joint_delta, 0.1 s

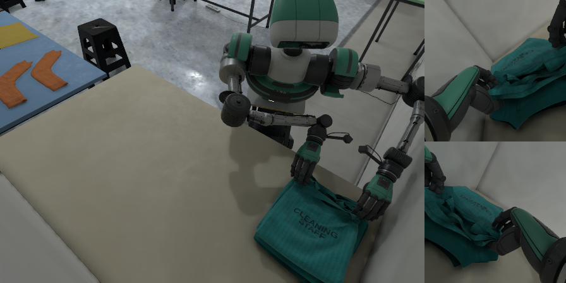R joints 97 -5 -98 100 19 -115 117, 491 127 70, 52 -5 -85, 80 -32 51, 38, tips 15 21 124, 21 73 125, 4 74 126, -12 70 121, -28 72 110. L joints 101 90 -100 116 91 -10 -5, 569 297 70, 44 -26 -86, -78 37 -51, 38, tips 15 -20 124, 21 -73 125, 4 -73 125, -13 -73 122, -28 -72 110. Torso joints 156. Base. Camera 1077 -118 852, -65 -11 -75, -22 97 5

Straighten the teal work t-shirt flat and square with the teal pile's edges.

R496503515503512501495502t500498500i500501500m500500500r500504500l501504499 L506504508505482467521502t500502501i500500500m500499500r500499500l501496499 B500500500
